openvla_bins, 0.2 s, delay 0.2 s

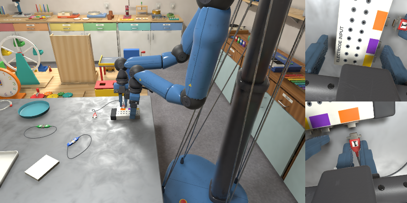R -165 16 1197, 1 95 31, -100 3 -7, 16. L -107 49 1124, -15 83 53, -7 -54 84, 94. Base. Camera 681, 1 -84 -54

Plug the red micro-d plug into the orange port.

128 128 128 128 128 128 0 128 128 128 129 127 129 146 128 128 128
